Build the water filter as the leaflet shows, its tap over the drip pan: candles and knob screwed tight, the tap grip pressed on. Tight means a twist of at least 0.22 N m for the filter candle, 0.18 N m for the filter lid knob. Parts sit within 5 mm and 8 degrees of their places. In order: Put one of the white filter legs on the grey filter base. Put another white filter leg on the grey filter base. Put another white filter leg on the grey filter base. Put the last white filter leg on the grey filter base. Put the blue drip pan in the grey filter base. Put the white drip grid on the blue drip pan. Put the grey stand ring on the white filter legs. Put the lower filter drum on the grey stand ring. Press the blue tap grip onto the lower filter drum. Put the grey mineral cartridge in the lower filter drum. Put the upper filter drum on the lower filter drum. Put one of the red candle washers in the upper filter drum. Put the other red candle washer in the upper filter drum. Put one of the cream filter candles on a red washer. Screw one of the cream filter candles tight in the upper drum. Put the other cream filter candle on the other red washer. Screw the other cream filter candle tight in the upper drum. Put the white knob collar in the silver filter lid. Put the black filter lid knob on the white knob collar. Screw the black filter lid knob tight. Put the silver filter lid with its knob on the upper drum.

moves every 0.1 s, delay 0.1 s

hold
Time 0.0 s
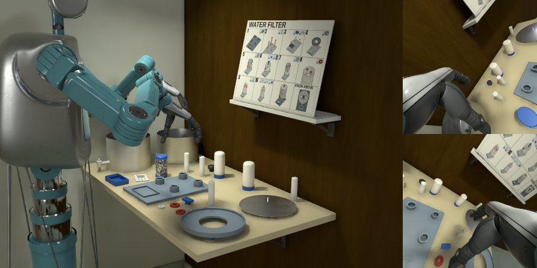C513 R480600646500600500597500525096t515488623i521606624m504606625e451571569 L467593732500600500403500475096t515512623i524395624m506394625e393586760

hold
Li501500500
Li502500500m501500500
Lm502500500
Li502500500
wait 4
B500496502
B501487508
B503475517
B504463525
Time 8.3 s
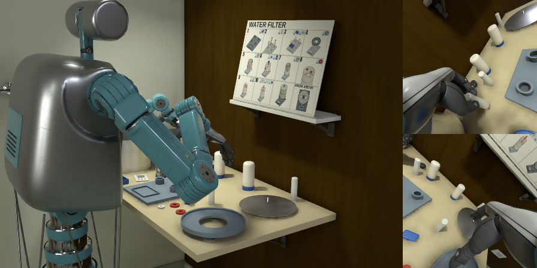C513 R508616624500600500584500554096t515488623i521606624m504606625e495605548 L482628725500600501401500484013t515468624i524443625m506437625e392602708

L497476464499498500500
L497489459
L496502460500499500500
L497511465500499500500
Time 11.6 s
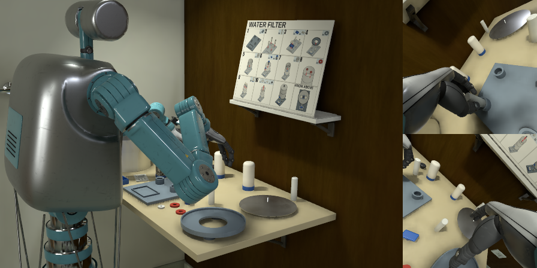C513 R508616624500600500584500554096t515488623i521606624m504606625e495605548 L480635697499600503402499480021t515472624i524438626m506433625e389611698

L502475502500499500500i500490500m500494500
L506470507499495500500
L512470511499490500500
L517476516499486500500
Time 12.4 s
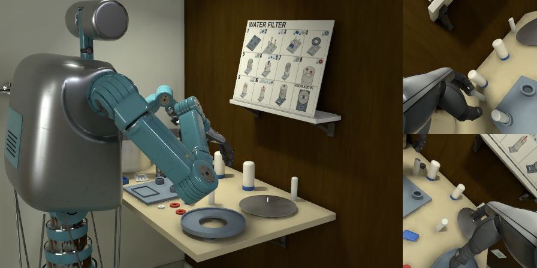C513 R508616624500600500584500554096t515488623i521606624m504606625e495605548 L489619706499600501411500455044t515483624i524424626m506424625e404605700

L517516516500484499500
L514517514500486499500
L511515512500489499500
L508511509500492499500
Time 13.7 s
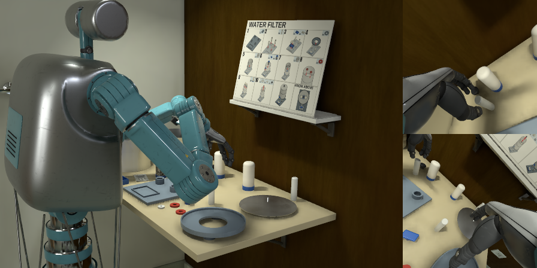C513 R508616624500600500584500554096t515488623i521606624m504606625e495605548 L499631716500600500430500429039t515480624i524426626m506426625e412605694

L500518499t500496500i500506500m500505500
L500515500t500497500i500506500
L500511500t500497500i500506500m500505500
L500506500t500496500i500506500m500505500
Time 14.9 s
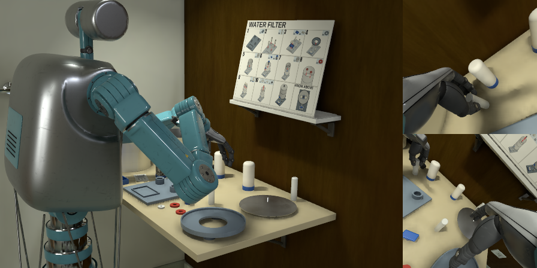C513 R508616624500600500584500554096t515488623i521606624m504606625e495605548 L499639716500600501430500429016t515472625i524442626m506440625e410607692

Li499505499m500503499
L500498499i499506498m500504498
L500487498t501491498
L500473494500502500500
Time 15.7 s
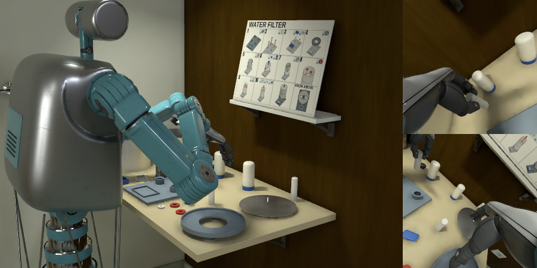C513 R508616624500600500584500554096t515488623i521606624m504606625e495605548 L498624707500600501424501435014t514471625i525443626m506440625e412606693

L496492450499514500500e500502498
L496503450499514500500e496502501
L496511457500512501500e496505497
L497514465499509501500
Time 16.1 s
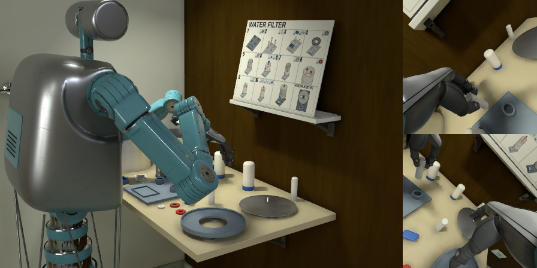C513 R508616624500600500584500554096t515488623i521606624m504606625e495605548 L497622686500600500413500451014t515470625i524443626m507440625e412607692

L498511475499507500500
L498507484500505500500
L499504492
L500502497
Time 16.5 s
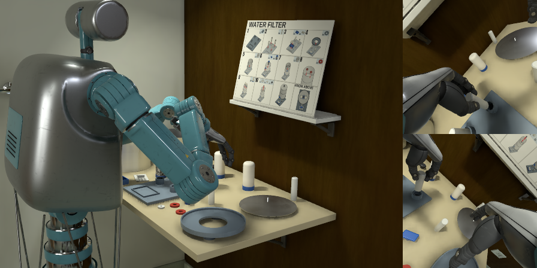C513 R508616624500600500584500554096t515488623i521606624m504606625e495605548 L496626677500600501409500459014t515470625i524443626m507440625e411609689

L500500500499500500500
L500500500
hold
hold
L501507499
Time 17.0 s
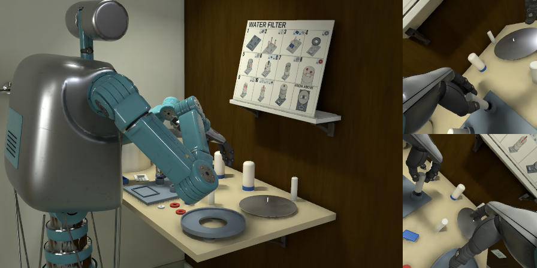C513 R508616624500600500584500554096t515488623i521606624m504606625e495605548 L496626676500600500409500460014t515470625i524443626m507440625e411610688

L501513498t503488497
L501515498
L500514499
L500513500
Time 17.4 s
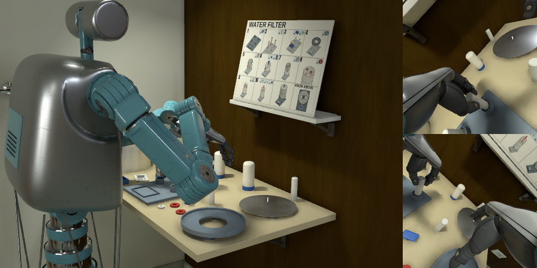C513 R508616624500600500584500554096t515488623i521606624m504606625e495605548 L496631676500600500409499460014t515470625i524443626m507440625e410611687

L500511500
L499507500
hold
hold
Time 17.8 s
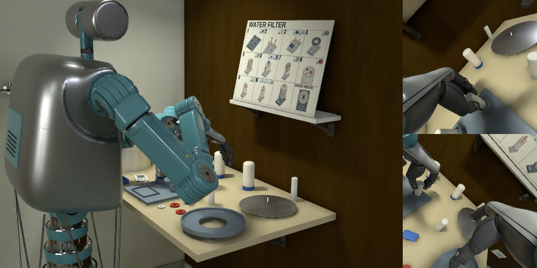C513 R508616624500600500584500554096t515488623i521606624m504606625e495605548 L496635676500600500409500459014t515470625i524443626m507440625e408612687

R510496493500498499500 Lt502491498i499505499m499503499
R520493486500495499500 Lt501497500i500502500m500501500
R529490480500493500500 Lt500501500i500499500m500499500
R533488477500492500500 Lt500501500
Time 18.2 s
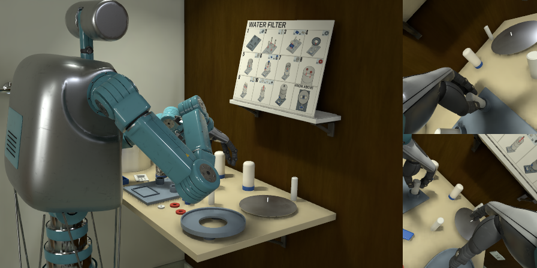C513 R512614621501600500582500557096t515488623i521606624m504606625e497603544 L496635676500600500409500460015t515471625i524442626m506439625e408612687

R532488478500493500500 Lt500502499i499498499m500498499
R528490481500494500500 Lt500502500i500498500m500498500
R523492485500495500500 Lt500505500i500493500m500494500
R517494488500496500500 L501497500t500510500i500485499m500488500
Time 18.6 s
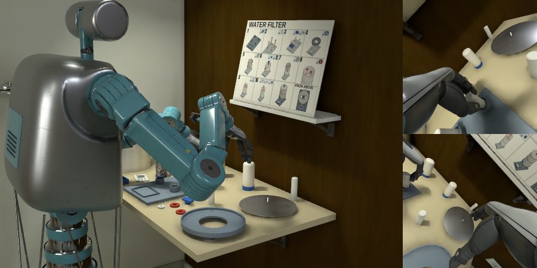C513 R526610612500600500576500565096t515488623i521606624m504606625e500596533 L496635676500600500409500460019t515473624i524440626m506437625e408612687

R509496493 L501486499t500511500i500485499m500488500
L502473496500501500500t500506499e511489510
L504468485500505500500t500502500e518482514
R500500501 L508469472500510500500e524477514
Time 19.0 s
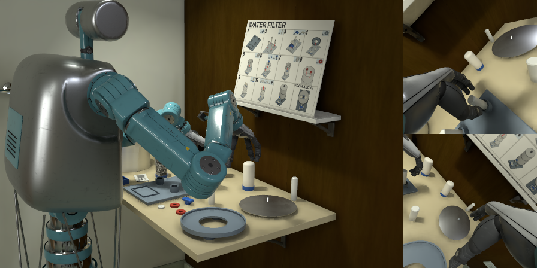C513 R530608609500600500573500568096t515488623i521606624m504606625e500594529 L496629675500600500408500460043t515483624i524425625m507425625e411610688

L512477460500514500500e527475510
L514487453500517500500e527481498
L514501452500517500500e521492486
L514512454499517500500
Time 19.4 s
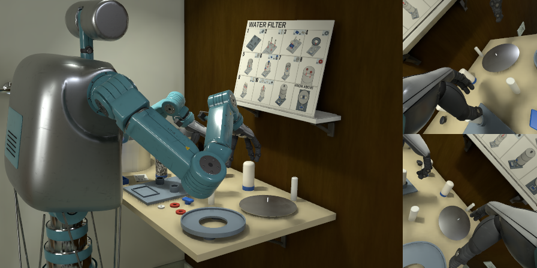C513 R530608609500600500574500568096t515488623i521606624m504606625e500594529 L501620659500600500402500478044t515483625i524423625m507424625e421601691

L512517460499515500500
L509517468500512500500
L506514478500508500500
L504510485499505500500
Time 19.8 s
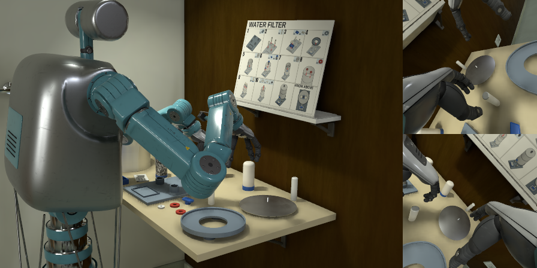C513 R530608609500600500574500568096t515488623i521606624m504606625e500594529 L506626642499600501400499500044t515483625i524423625m507424625e427601684

L502505492499503499500
hold
hold
L500500501
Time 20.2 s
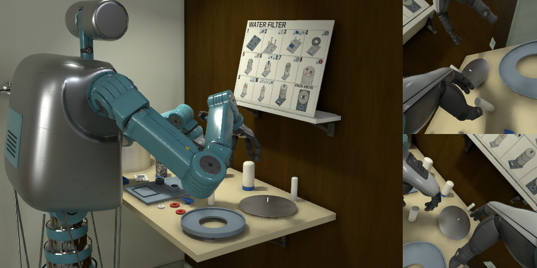C513 R530608609500600500574500568096t515488623i521606624m504606625e500594529 L507628638500600500400500505044t515483625i524423625m507424625e427602682

hold
hold
L500508501t500496500i499502500m500502500
L499516502t500493500i499505500m500505500
L499520502
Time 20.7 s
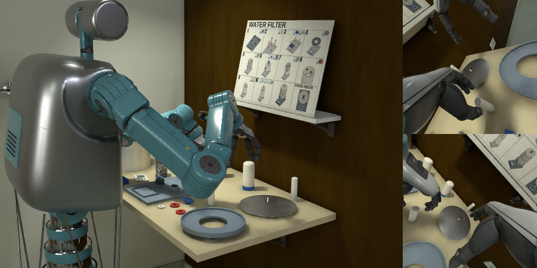C513 R530608609500600500574500568096t515488623i521606624m504606625e500594529 L507629638500600500400500505043t515482625i524424625m507424625e427602682

L499518501t500495500i500504500m500505500
L500515500t500495500i500504500m500505500
L500511500t500495500i500504500m500505500
L500506500t500495500i500504500m500505500
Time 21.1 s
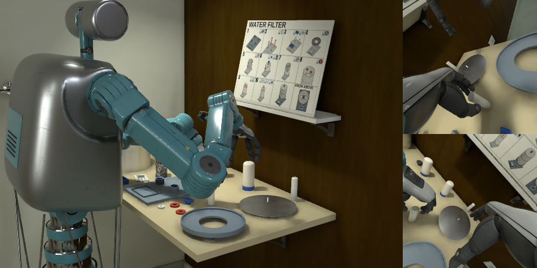C513 R530608609500600500574500568096t515488623i521606624m504606625e500594529 L507637639500600500400500505030t515475625i523429625m506430625e424604681

Lt500495500i500504500m500505500
Lt500495500i500504500m500505500
Lt500495500i500504500m500505500
Lt500500499i500504500m500501500
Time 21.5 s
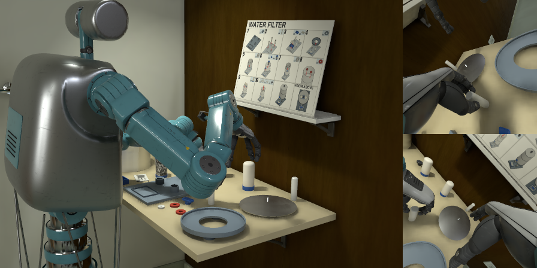C513 R530608609500600500574500568096t515488623i521606624m504606625e500594529 L507639639500600500400500505019t515469625i523434625m506436625e423605681

Lt500500499i500504500
Lt500496499i500500499m500502499
Lt501490498i500501499m500504498
Lt501491498m500504499
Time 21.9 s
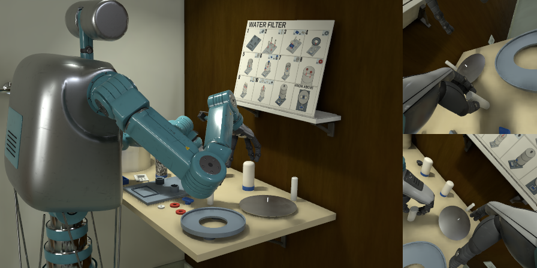C513 R530608609500600500574500568096t515488623i521606624m504606625e500594529 L507638639500600500400500505017t515470624i524437625m507437625e423605681

Lt501492498i500503500
L500498500t500492498m500504499
L498486501500501501500i499504499m499505498
L495473504500502501500
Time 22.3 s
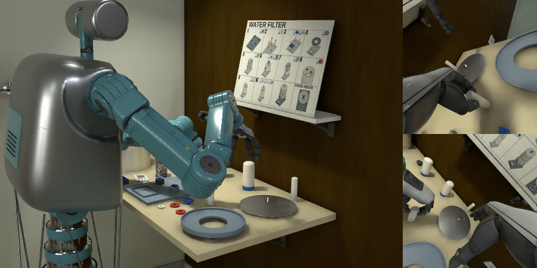C513 R530608609500600500574500568096t515488623i521606624m504606625e500594529 L507638639500600500400500505015t515467624i524436625m507437626e423605681

L487466509500504500500
L478465515500507500500e493491526
L467471522500511500500t501491498
L461480527500513500500t501490497i499504499m500505498
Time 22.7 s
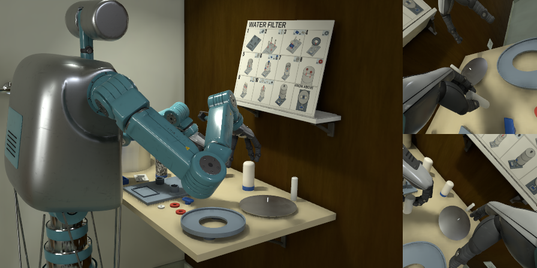C513 R530608609500600500574500568096t515488623i521606624m504606625e500594529 L501625642500600500401500511015t515467624i524436625m506438625e423602688

L458493529500514501500i499505499
L458504528500514501500t501490497
L463511524500512501500
L470513520500509501500
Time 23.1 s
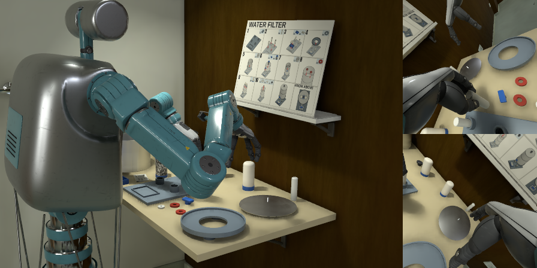C513 R530608609500600500574500568096t515488623i521606624m504606625e500594529 L484621654500600500405500530014t515466624i523436625m506438625e408601702

L479512514500507501500
L486509509500505500500t500494499i500504499m500504499
L493505505
Lt500493498
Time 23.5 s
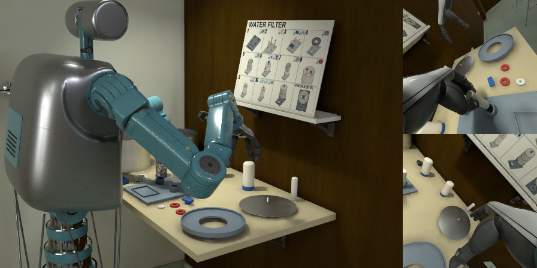C513 R530608609500600500574500568096t515488623i521606624m504606625e500594529 L474626660500600500409500541014t515467624i524436625m506438625e396600709

L500500500500500501500
hold
hold
hold
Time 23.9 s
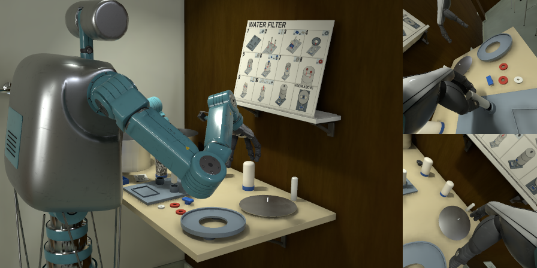C513 R530608609500600500574500568096t515488623i521606624m504606625e500594529 L474626661500600500409500541015t515467624i524436625m506438626e395600709

L499507502499500498500
L498514504499500496500
L497516503499500497500
L499515501
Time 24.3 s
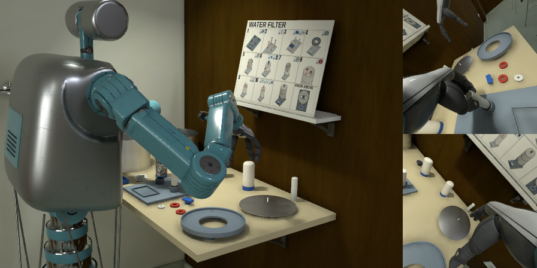C513 R530608609500600500574500568096t515488623i521606624m504606625e500594529 L473630662503600499409503541015t515467624i524436625m506438626e392601709

L500514500
L500511500
L500506500
L500502500
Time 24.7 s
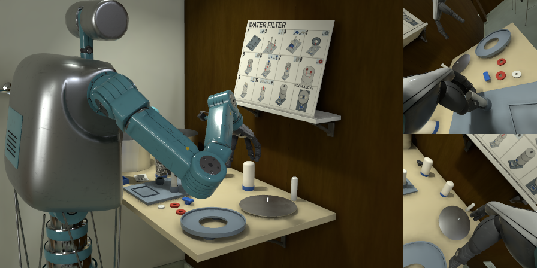C513 R530608609500600500574500568096t515488623i521606624m504606625e500594529 L473635662503600499409503541015t515467624i524436625m506438626e389603708

hold
hold
Lt500497499i499502499m500502499
Lt501500500i500501500m500501500
Lt500501500i500499500m500499500
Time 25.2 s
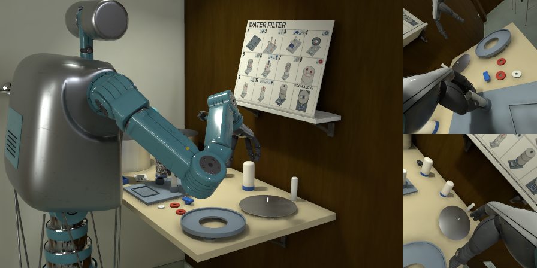C513 R530608609500600500574500568096t515488623i521606624m504606625e500594529 L473635662503600499409503541015t515468624i524436625m506438625e389603708

Lt500501500i500498500m500498500
Lt500502500i500497500m500497500
Lt500503500i500497500m500497500
Lt500509500i500492500m500492500
L500498500t500509500m500492500
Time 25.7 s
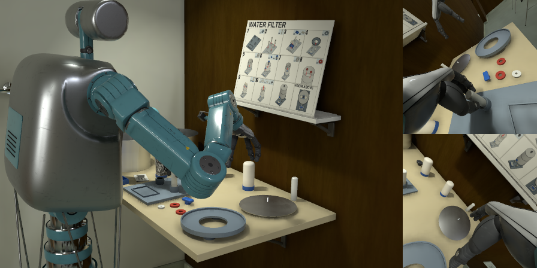C513 R530608609500600500574500568096t515488623i521606624m504606625e500594529 L473635662503600499409503541022t515471625i524433625m506435626e389603708

L500487501i500496500
L499475504
L495471515500499500500
L490475528
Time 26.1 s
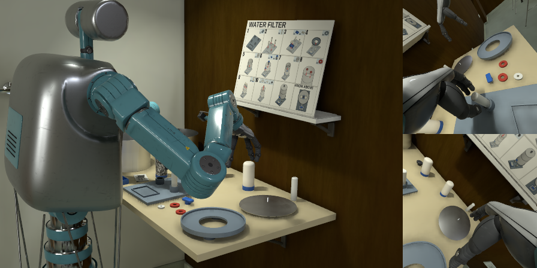C513 R530608609500600500574500568096t515488623i521606624m504606625e500594529 L473628663503600499409504541036t515478625i524427625m506427626e390601709

L486482539500498501500
L484487545500498501500
L483490548500498501500
L483491549500498501500
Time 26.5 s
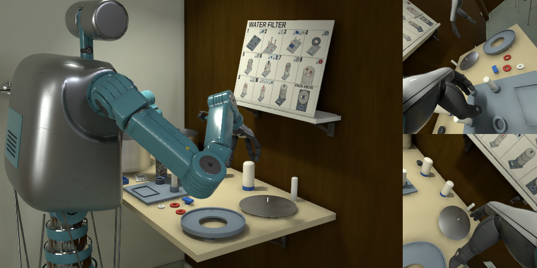C513 R530608609500600500574500568096t515488623i521606624m504606625e500594529 L467621680503600499408503539036t515479625i524427625m506427626e381592717

L483491548500498501500
L483491548500498501500
L483491548500498501500
L483491548500498501500
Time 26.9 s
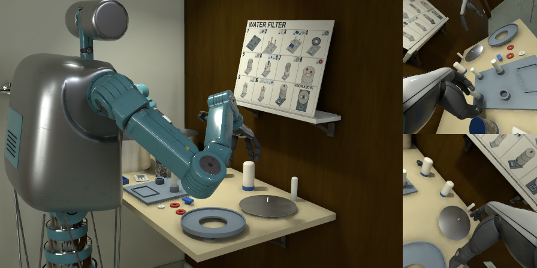C513 R530608609500600500574500568096t515488623i521606624m504606625e500594529 L459617701502600499407502536036t515479625i524427625m506427626e368582723

L483491548501498501500
L483490548501498500500
L483490548500497500500
L483491547500497501500
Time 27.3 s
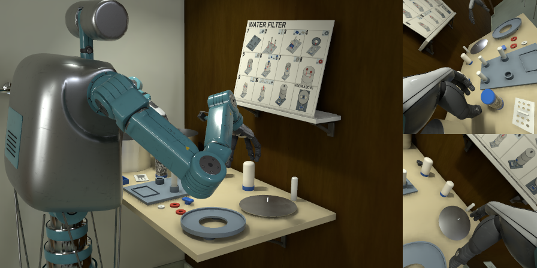C513 R530608609500600500574500568096t515488623i521606624m504606625e500594529 L452613721501600500406501533036t515479625i524427625m506427626e360573724

L484492543
L486493538501499501500
L490494530
L492495522500499501500
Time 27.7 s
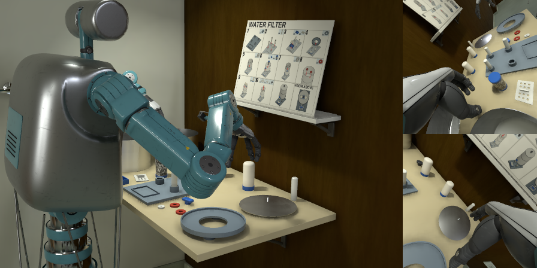C513 R530608609500600500574500568096t515488623i521606624m504606625e500594529 L445609739500600500405500531036t515479625i524427625m506427626e357568725

L496498512
hold
L500500500
L500500500
hold
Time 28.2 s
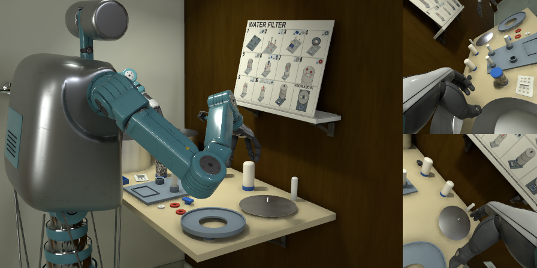C513 R530608609500600500574500568096t515488623i521606624m504606625e500594529 L444608743500600499405500530036t515479625i524427625m506427626e357568725

hold
Ri501500500m501500500
Ri502500500m502500500
hold
Ri502500500
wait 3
R505503506502505501500t500502501i500494501m500497500
R510506512503510502500t500508501i500489501m500492500
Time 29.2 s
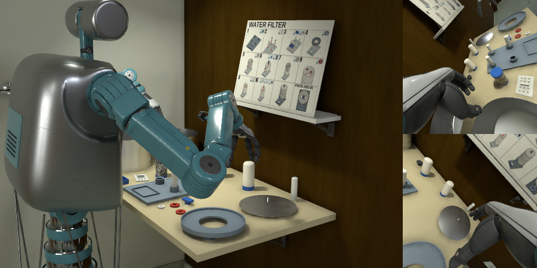C513 R530608609500600500574500568096t515488623i524605624m506606625e500594529 L444609743500600499405500530036t515479625i524427625m506427626e357568725

R515509518504514502500t500512501i500486501m500488500
R517510521505517502500t500513501i500488500m500488500
R518510521506518502500i500489500m500488500
R519510520507518502500t500505499i500489500m500488500
